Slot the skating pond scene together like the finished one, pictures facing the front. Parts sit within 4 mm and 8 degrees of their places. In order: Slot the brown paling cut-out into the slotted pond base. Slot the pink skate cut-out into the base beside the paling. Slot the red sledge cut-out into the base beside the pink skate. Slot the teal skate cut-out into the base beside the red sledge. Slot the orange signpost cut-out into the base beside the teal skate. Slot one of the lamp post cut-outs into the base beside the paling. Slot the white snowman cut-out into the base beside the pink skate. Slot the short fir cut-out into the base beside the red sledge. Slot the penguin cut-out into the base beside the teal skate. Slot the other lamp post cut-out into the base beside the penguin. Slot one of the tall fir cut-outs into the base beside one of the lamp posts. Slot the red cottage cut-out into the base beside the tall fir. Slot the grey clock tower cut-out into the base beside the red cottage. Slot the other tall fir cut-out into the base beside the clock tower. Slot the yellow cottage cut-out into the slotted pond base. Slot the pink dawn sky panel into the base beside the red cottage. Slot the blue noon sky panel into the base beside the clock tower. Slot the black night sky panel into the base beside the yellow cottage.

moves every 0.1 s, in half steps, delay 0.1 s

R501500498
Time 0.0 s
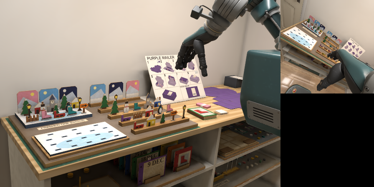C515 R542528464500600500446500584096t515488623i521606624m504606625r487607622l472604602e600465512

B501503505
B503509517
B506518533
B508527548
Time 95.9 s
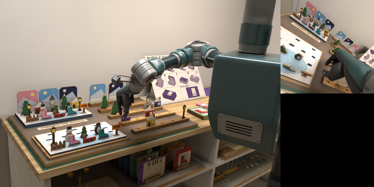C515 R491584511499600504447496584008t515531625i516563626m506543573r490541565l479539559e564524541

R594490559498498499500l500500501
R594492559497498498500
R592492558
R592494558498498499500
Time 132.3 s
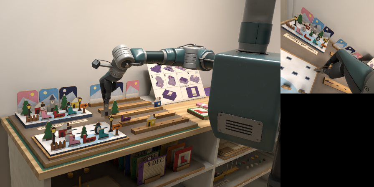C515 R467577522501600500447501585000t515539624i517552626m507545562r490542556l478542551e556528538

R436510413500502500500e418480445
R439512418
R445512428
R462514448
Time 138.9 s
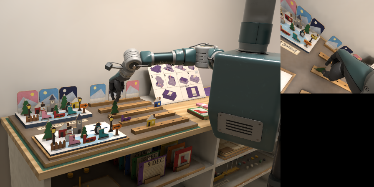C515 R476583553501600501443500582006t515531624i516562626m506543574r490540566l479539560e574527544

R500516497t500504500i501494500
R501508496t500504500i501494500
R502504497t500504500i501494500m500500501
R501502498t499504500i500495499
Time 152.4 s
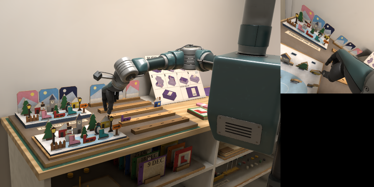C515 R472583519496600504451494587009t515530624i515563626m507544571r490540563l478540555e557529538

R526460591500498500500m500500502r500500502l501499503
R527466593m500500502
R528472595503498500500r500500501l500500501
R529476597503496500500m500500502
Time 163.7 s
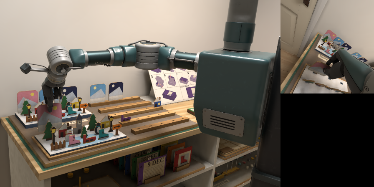C515 R421577490500600502450499587000t516538624i517552626m507545563r490543556l478542551e509525505

R497508500501496498500
R499508502
R501510498
R502510497
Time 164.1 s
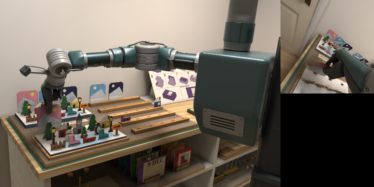C515 R421579490501600502449499586000t516538624i517552626m507545563r490543556l478542551e509526504

R501508498
R501506498
hold
hold
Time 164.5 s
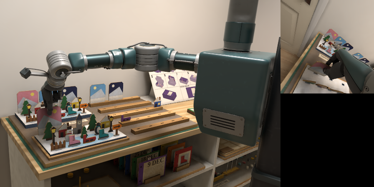C515 R421580490501600502449499586000t516538624i517552626m507545563r490543556l478542551e509527504

hold
R504500495502500501500
R506504492505500504500
R509506492508500506500
R509508492508500506500
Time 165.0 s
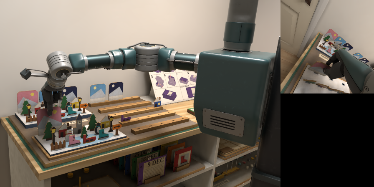C515 R421580490500600504449496586000t516538624i517552626m507545563r490543556l478542551e509527504

R505510494506500505500
R504508495503500502500
hold
hold
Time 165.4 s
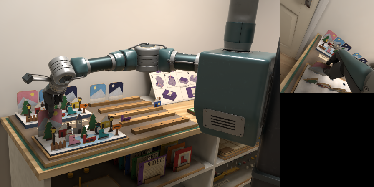C515 R422582489496600508449491585000t516539624i517552626m507545563r490543556l478542551e510527505

R501502498t502509497i501491496
Rt501504499i500496499
Rt500499500i500501500
R501500498
R501498498t500498500i500501500
R501494498t500498500i500502500
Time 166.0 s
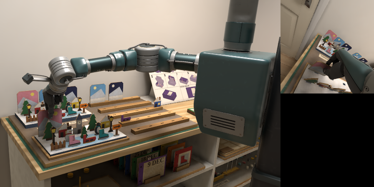C515 R422582489496600508449491585000t515537624i517554626m507545563r490543556l478542551e510527505

R501480498t501496500i500504500
R503464502t500494500i499508499m500499505r500498504l501498503
R508446516t500496500m500499504r500499504l501497504
R512436537m500499507r500498507l500499504e515490529
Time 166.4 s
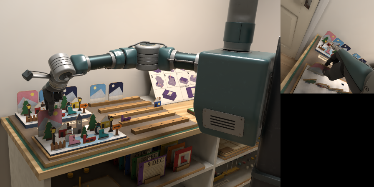C515 R422578489496600508449491585003t516533624i517558626m507545564r490542557l478542551e510525505

R519444565l500499502e526496548
R523460588500498500500m499501504r500500503l500500502e538490562
R528474599m500500502r500500502e543490566
R531488601500498500500i499500500m500500502r500500502l500500502
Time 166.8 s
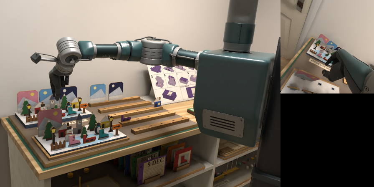C515 R425566502496600508448491585008t515531624i516563625m507544571r490541563l478540556e516522516

R528492602m500500502
R528498602500498500500m500500502r500500502l500500502
R528498602500498500500
R529500600498498499500m500500501
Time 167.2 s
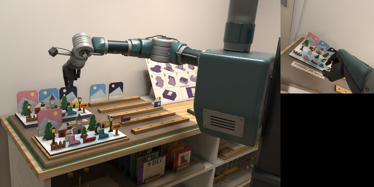C515 R432565525496600508447491585008t515531624i515563625m506544573r490541565l478540558e526521529

R529502600498498499500l501500501
R528506599500496500500
R526506601
R528508602l500499501
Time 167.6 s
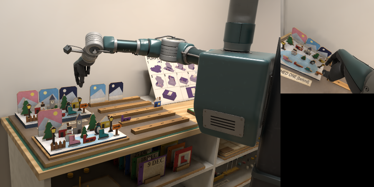C515 R438566548496600506445493583008t515531624i515563625m507544574r490541566l479540559e537522538

R529508600
R528510599500498500500
R528510599
R528512599
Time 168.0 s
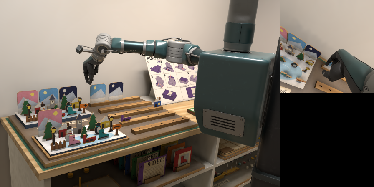C515 R444568571497600506444493583008t515531624i515563625m507544574r490541566l479539560e544524543

R525516592
R524518581
R516516555
R510514530
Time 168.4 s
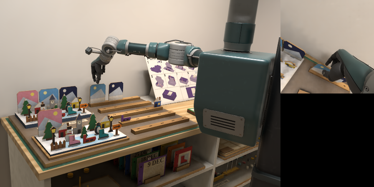C515 R449572592497600506444493583008t515531624i515563625m507544574r490541566l479539560e545526544

R506510509
hold
R501498496
hold
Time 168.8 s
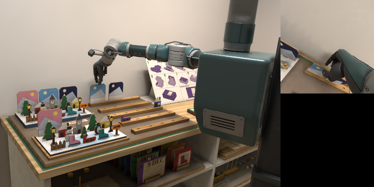C515 R450574596496600506444493583008t515531624i515563625m507544574r490541566l479539560e545527544

hold
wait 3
R502496494
hold
R501498496
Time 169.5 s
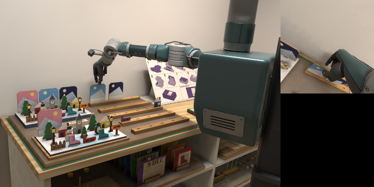C515 R450574596496600506444493583008t515531624i515563625m507544574r490541566l479539560e545527544

hold
hold
R502512497499500502500
R504524498t499501500i500499500
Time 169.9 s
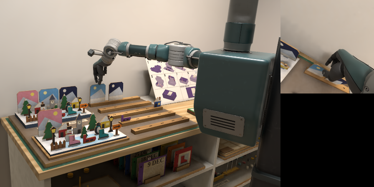C515 R450574596496600506444493583008t515531624i515563625m507544574r490541566l479539560e545527544

R504528498t499503500i500496500
R502524497
R501516496t500503500i500496500
R501506496t500503500i500496500
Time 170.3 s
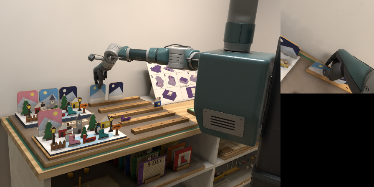C515 R450580596496600506444493583004t515533624i516560625m507544574r490541566l479539560e546530544

R501502496t500503500i500496500
Rt500503500i500496500
R502502497t500503500i500496500
Rt500503500i500496500
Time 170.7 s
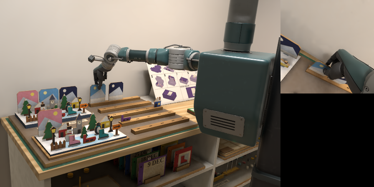C515 R450581596496600506444493583000t515537624i516555625m506544574r490541566l479539560e545531544

Rt500503500
R501494496i501496498r500500499l500500499
R501482496t501506498i502492497m500500498r500500497l501501498
R500468493t501511496i502489495m500500497l501500497
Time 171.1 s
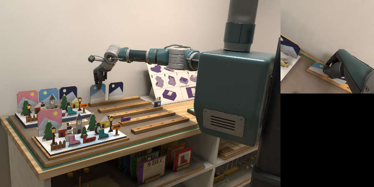C515 R450581596496600506444493583000t515538625i516553625m506544574r490541566l478539559e546531544

R501452483m500500497r500500497l501501497
R498442466t501511496i501489496m500500497r500500497
R496444439m500500497r500500497l500500498
R493452414498502499500m500500497r500500497l500500498
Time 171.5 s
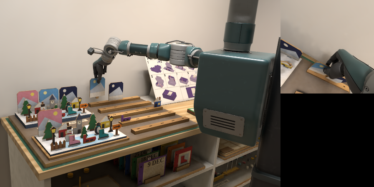C515 R450570591496600506444493583000t515539624i516553625m507544570r490541562l479540556e547526545

R490464402m500500497r500500497l500500498
R489472396498502499500
R490480394497504498500m500500497r500501497l500501498
R490486394498504496500
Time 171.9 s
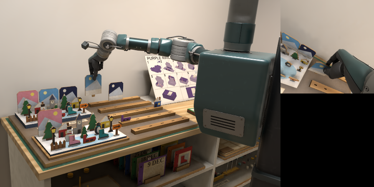C515 R448563570496600505446494584000t515539624i516553625m507544567r491540559l479540554e548522545

R489492396498504496500t502510497m500500497l500501498
R487496395497504498500m500501498r499501499
R490504394497504498500e466504479
R490510394e463510476
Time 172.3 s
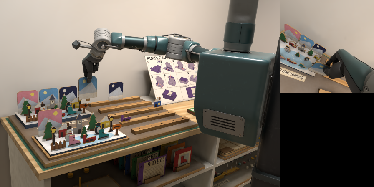C515 R445562547498600503449496586000t515538624i516552625m507545563r490542557l478541552e542519542

R490516394497502498500t502511496r500501499l500501499
R489518396
R489526399500502497500
R490532402
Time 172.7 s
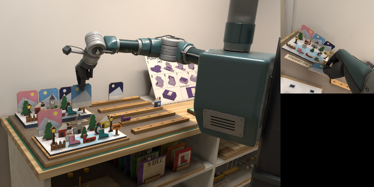C515 R443566525499600502450498587000t515539624i516553625m507545563r490543556l478542551e534521536

R491538410
R494540422
R497532445
R499522469
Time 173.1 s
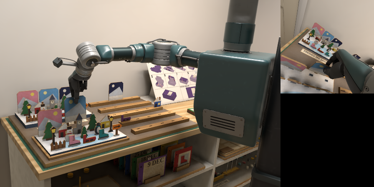C515 R441574507500600503450498587000t515539624i516553625m507545563r490543556l478542551e526524529

R498510486
R499502494
hold
hold
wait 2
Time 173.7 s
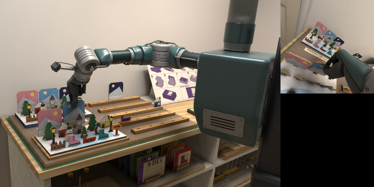C515 R440576504500600502450498587000t515539624i516553625m507545563r490543556l478542551e524526527

hold
hold
hold
R501500498
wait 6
R501500498499500502500
R501506498498500503500
R500510500498500503500
R500510500
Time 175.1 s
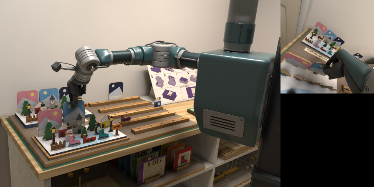C515 R440577504499600501450498587000t515539624i516553625m507545563r490543556l478542551e524526527

R501510498
R501510496
R501506496
hold
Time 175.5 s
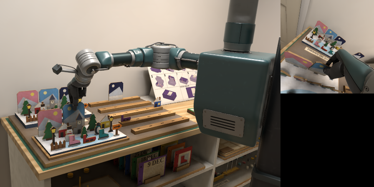C515 R440580505498600501450499587000t515539624i516553625m507545563r490543556l478542551e525528528

hold
R502502497502500501500t503511496i502490496
R505506494505500504500
R507508490506500505500
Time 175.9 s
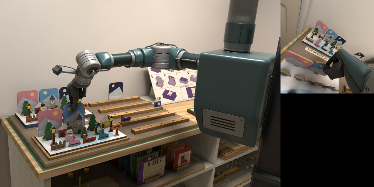C515 R440580505498600502450497587000t515539624i517553625m507545563r490543556l478542551e525528528

R506510489506500505500
R503510492505500504500
R502508494
hold
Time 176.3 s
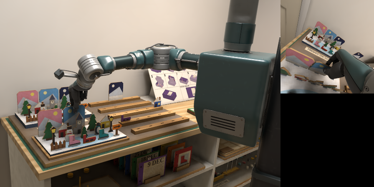C515 R441582504494600506451492587000t515539624i517553625m507545563r490543556l478542551e525529528

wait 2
Rt501505499i500495499
R500502497t500499500i500501500
R500500497
Rt500498500i500501500
R502496497t500498500i500502500
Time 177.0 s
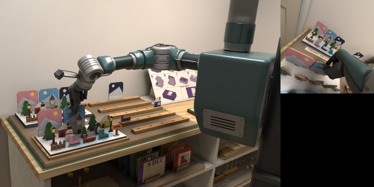C515 R441582504495600506450493587000t515538624i517554626m507545563r490543556l478542551e525529528

R502492497t501497500i500503500
R501480498t500494500i499507499m500501503r500498503l500499501
R502466501t500496500i499507500m500500505r500498506l501498505
R505446516t500497500m500499505r500499505l500498504
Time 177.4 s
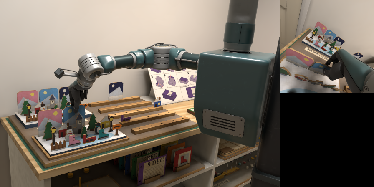C515 R441580503495600505450493587003t515534624i517557625m507545564r490542556l478542551e525528528

R512436537m500498507r500500503l501498506
R520444566m500498505r500500502
R528462589501498498500r500500502l501500504
R531476601m500500502r500500502l500500502e558498546
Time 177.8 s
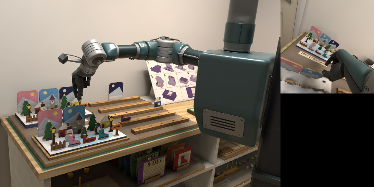C515 R444568512494600505450492587007t515531624i516563626m507543572r490541562l479539557e530522533

R530486603500498500500r500500502
R531494601502496501500r500500502
R531496601503496500500
R531498601r500500502
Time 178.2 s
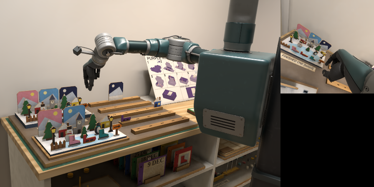C515 R450565535495600505449493585007t515531624i516563626m507543574r490541565l478539559e544521543

R530502603501498498500
R530504603501496498500
R531504601
R531506601500498500500
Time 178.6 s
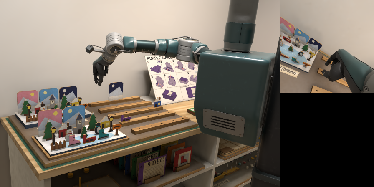C515 R457565558496600506446493584007t515531624i516563626m507543574r490541566l478539559e555522549

R531508601500498500500
R531508601502498501500
R529508600502498501500
R530510603
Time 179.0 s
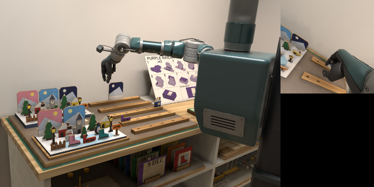C515 R463567581496600506445493583007t515531624i516563626m507543574r490541566l478539559e563524551

R529514600
R528516595
R526516585
R518518556
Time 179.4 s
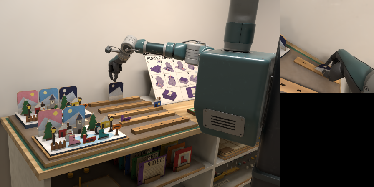C515 R470570604496600505444493583007t515531624i516563626m507543574r490541566l478539559e564526552

R511516528
R504508508
hold
R501498496
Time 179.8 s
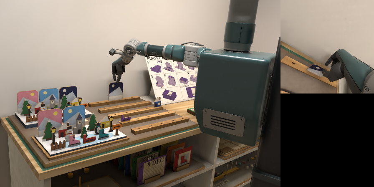C515 R472574613496600505444493583007t515531624i516563626m507543574r490541566l478539559e563528551

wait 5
R501496496
hold
hold
hold
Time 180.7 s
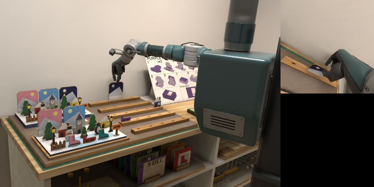C515 R472574613496600506445493583007t515531624i516563626m507543574r490541566l478539559e563528551

R502512494500498500500
R502524494t500501501i500497500
R504528495t500503501i500495500
R502524497t500504500i500495500
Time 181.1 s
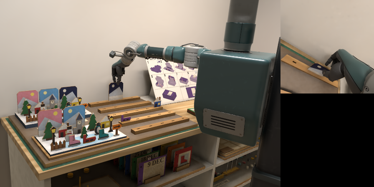C515 R472577613496600506444493582006t515532624i516561626m507543574r490541566l478539559e563529551

R501514496t500506500i501494500
R501506496t500506500i501494500
R501502496i501494500
R501502496t500505500i500495500
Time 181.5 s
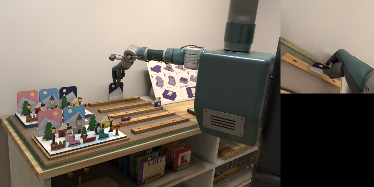C515 R472580613496600506444493582000t515538625i516555626m507543574r490541566l478539559e564530551

R501502496t500504498r500500499
R502502497t501508497i501492497m500500498r500500498l501501498
Rt501512495i502488495m500500497r500500497
R501496498m500500497r500500497l501501497
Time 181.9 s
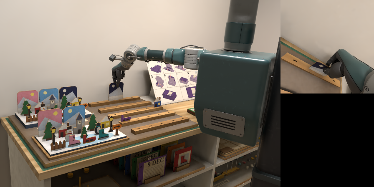C515 R472581613496600506444493582000t515539624i516553626m507543573r490541565l479539558e563531551

R500484497t501512496i502488496m500500497r500500497
R499470494m500500497r500500497l500500498
R501462483m500500497r500500497l500500498
R499460469
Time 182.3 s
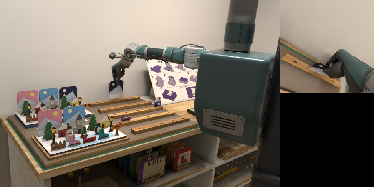C515 R472577612496600506444493582000t515539624i516553626m507543569r490541561l479540555e563530552

R494466442i502488495m500500497r500500497l500501498
R489476416500502497500
R488484400m500500497r500501497l500501498
R487490395498502499500
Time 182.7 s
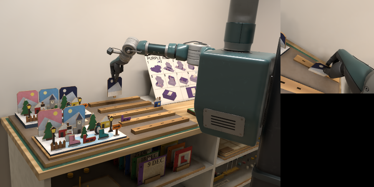C515 R470571598497600506444493583000t515539624i516553626m507543565r490541558l479541553e567526552

R487494395498504499500
R484496395498504499500t502512496m500501499r499501499l500501499
R484498392498502499500
R486502393497504498500
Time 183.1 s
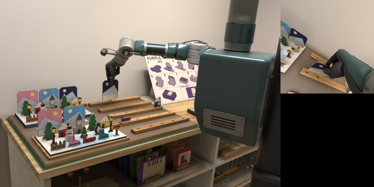C515 R467570576497600506447494584000t515539624i516553626m507544564r490542557l478542552e567525552

R486504393
R486506396498504499500
R487508395498504499500
R486510393
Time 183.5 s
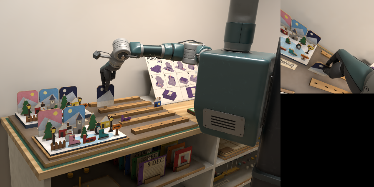C515 R464571553498600504449495586000t515539624i516553626m507544563r490542556l478542551e561525551

R486512396498502499500
R488512397
R488514403
R488514413
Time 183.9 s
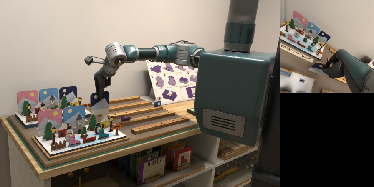C515 R461574531498600504450496587000t515539624i516553626m507544563r490542556l478542551e551526547

R491510436
R496506459
R499504482
hold
